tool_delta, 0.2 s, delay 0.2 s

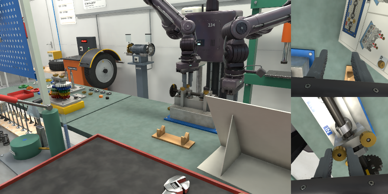R 204 315 1090, 0 100 0, -89 0 -46, 24. L 314 321 766, 0 100 0, -61 0 -79, 42. Base. Camera 1360, -2 32 95, 100 5 0

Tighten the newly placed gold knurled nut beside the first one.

R501501501501500607476 L500500500500500500500 B500500500
